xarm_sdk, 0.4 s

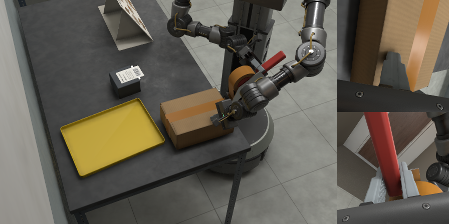R 333 195 242, 61 79 5, 43 -38 82, 22. L 551 80 118, -19 -59 -78, -56 -59 58, 0. Base. Camera 1545 411 1397, -56 -31 -77, -46 89 -2
right.set_servo_cartesian([333.4, 194.8, 242.1, 86.7, -34.7, 143.9])
right.set_gripper_position(168)
left.set_servo_cartesian([550.9, 79.9, 118.0, 143.5, -12.9, -34.3])
left.set_gripper_position(0)
base.move(0.0, 0.0, 0.0)

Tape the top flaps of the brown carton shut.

right.set_servo_cartesian([309.7, 218.7, 181.2, 88.9, -16.7, 142.9])
right.set_gripper_position(0)
left.set_servo_cartesian([549.7, 82.4, 110.8, 144.2, -12.4, -34.3])
left.set_gripper_position(2)
base.move(-0.1, 0.0, 0.0)
